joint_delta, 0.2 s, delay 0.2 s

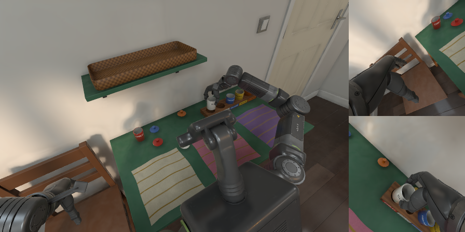R joints 129 62 -76 99 83 -82 28, 619 -313 856, 0 0 -100, 99 15 0, 47, tips 15 17 124, 24 79 125, 6 79 125, -10 42 56, -22 42 51. L joints 151 93 -68 121 101 -108 30, 384 411 923, 0 0 -100, -100 0 0, 96, tips 15 12 123, 21 -106 124, 4 -106 125, -13 -107 122, -28 -104 102. Torso joints 42. Base. Camera 46 190 1416, 69 -30 -66, -48 -87 -10

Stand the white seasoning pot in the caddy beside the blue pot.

R487549505439501512419485t502518497i499491499m500492499r500500500l501499501 B500500500
